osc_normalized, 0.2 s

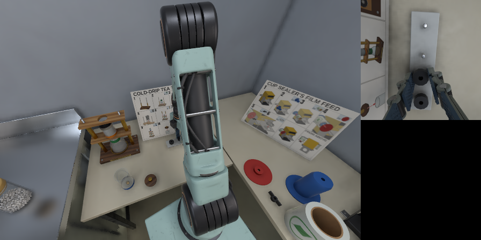R 407 -129 37, -1 0 -100, -99 -16 1, 29. Base. Camera -9 96 669, 61 -34 -71, -48 -88 0

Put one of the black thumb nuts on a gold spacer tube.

[0.004, 0.005, 0.165, 0.000, 0.000, 0.103, 0.74, 0.000, 0.000, 0.000]
